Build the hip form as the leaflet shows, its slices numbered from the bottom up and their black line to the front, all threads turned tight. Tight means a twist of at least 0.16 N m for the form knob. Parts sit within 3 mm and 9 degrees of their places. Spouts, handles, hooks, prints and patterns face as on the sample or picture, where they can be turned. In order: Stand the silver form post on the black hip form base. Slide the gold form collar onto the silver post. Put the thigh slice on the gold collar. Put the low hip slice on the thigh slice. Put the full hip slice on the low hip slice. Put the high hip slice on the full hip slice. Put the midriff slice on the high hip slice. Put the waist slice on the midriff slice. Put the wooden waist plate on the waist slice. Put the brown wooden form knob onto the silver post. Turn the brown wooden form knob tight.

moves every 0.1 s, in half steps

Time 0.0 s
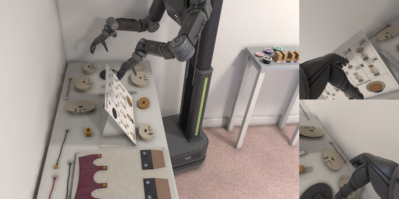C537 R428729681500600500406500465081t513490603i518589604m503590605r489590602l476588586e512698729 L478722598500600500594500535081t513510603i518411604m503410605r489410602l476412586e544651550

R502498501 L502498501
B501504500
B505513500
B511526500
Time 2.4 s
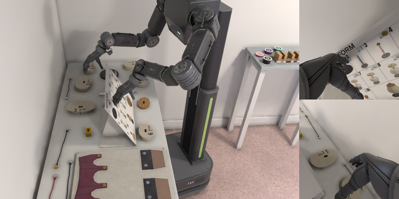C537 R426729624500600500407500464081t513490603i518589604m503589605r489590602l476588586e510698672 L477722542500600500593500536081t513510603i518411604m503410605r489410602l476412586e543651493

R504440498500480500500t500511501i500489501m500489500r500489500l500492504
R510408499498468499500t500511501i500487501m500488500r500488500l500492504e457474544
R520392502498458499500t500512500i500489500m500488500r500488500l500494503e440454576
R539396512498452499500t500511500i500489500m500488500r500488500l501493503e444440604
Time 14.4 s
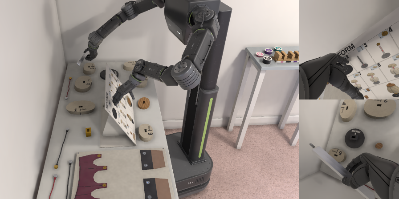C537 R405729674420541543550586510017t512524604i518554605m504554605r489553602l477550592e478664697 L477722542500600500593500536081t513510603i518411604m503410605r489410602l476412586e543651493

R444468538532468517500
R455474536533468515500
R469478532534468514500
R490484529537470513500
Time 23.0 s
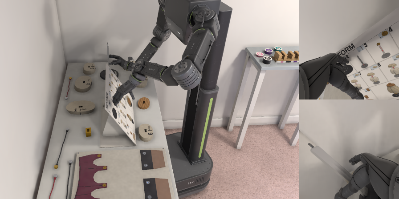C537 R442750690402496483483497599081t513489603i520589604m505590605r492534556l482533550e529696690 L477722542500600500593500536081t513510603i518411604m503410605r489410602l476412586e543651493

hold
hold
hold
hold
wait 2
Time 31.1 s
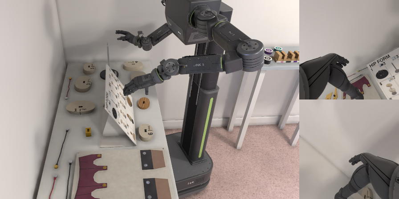C537 R457704692402496483483497599081t513489603i520589604m505590605r492534556l482533550e559676710 L493680502469594515594527520081t513510603i518411604m503410605r489410602l476412586e600625489

L524434437504506516500
L518450455503504514500
L511470474502504508500
hold
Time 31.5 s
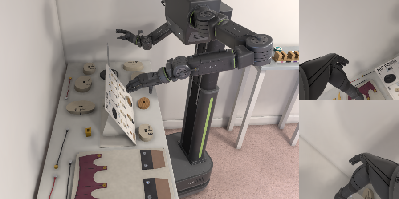C537 R457703692402496483483497599081t513489603i520589604m505590605r492534556l482533550e560676710 L497670493463591518592534518081t513510603i518411604m503410605r489410602l476412586e607621493

hold
L500498500
hold
hold
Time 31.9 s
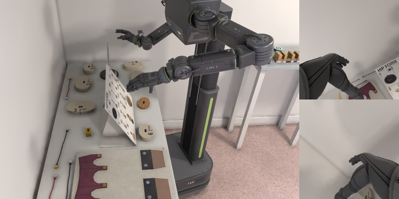C537 R457703692402496483483497599081t513489603i520589604m505590605r492534556l482533550e560676710 L497670493462591519592535517081t513510603i518411604m503410605r489410602l476412586e607621493

hold
hold
R499500502
R498502503 L501500503
hold
hold
L501500503
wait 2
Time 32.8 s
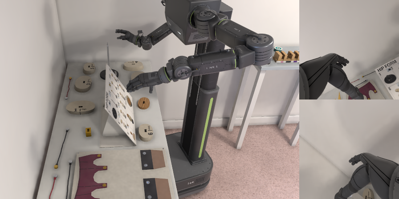C537 R457703692402496483483497599081t513489603i520589604m505590605r492534556l482533550e559676710 L497670493462591519592535517081t513510603i518411604m503410605r489410602l476412586e607621493

hold
R500500500499500502500
R499498497493498503500
R496498491481498507500e492502502
R492496483465496511500e486506501
R487494476450494517500e479510499
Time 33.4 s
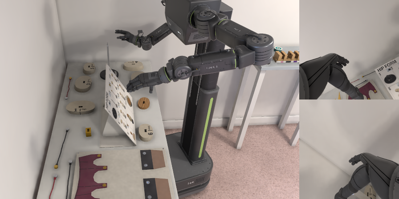C537 R456703691402491482482505598081t513489603i520589604m505590605r492534556l482533550e558676710 L497670493462591519592535517081t513510603i518411604m503410605r489410602l476412586e607621493

R483492466434492523500e477514495
R481490458419490526500e474518493 Le502506501
R478490452404490531500e467520492
R478490444391490532500e463522492
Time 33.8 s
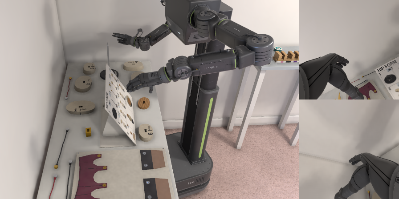C537 R453701684406470486474542587081t513489603i520589604m505590605r492534556l482533550e554679709 L497670493462591519592535517081t513510603i518411604m503410605r489410602l476412586e607622493

R475490438379490534500e457524490
R473494432367490534500e453524488
R475496426356490532500e451524489
R477498418348490532500e447522487
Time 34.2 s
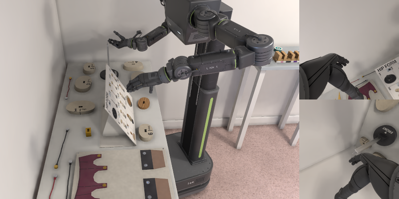C537 R449699674414450513457583536081t513489603i520589604m505590605r492534556l482533550e547684707 L497670493462591519592535517081t513510603i518411604m503410605r489410602l476412586e607622493

R480500410341492527500e444520487
R480500401336492520500e440518487
R484500395333494513500e438516486
R490498386333494506500e436512487
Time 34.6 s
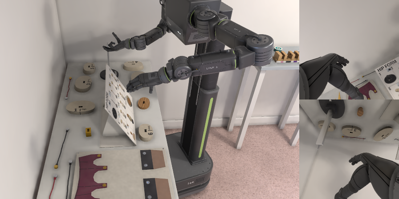C537 R446700659419469550446572457081t513489603i520589604m505590605r492534556l482533550e537687704 L497670493462591519592535517081t513510603i518411604m503410605r489410602l476412586e607622493

R496496379332496499500e436510487
R504492374337496490500e436506487
R514488373343498482500e436504487
R522482375350496474500e437500488
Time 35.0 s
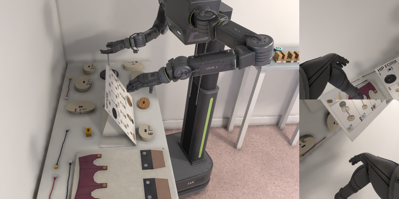C537 R446700639419524553447508415081t513489603i520589604m505590605r492534556l482533550e527689701 L497670493462591519592535517081t513510603i518411604m503410605r489410602l476412586e607622493

R529476379355498468500e441498490
R533472387366498463500e443496489
R538468395377498460500e448494489
R541468406389496459500e451494492
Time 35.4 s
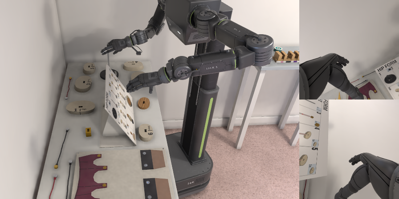C537 R451698617428568515444455431081t513489603i520589604m505590605r492534556l482533550e518689699 L497670493462591519592535517081t513510603i518411604m503410605r489410602l476412586e607622493

R541466417404496458500e456492492
R539468432417498459500e462492493
R536470445430498462500e466492494
R531474456441498466500e472492497
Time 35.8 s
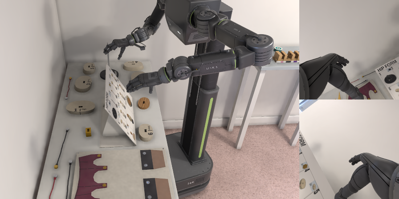C537 R457693604443580480433441455081t513489603i520589604m505590605r492534556l482533550e511688697 L497670493462591519592535517081t513510603i518411604m503410605r489410602l476412586e607622493

R527478467454498472500e478494498
R521484477468498480500e485496498
R514490488479500488500e489496498
R508494495490500494500e496498500
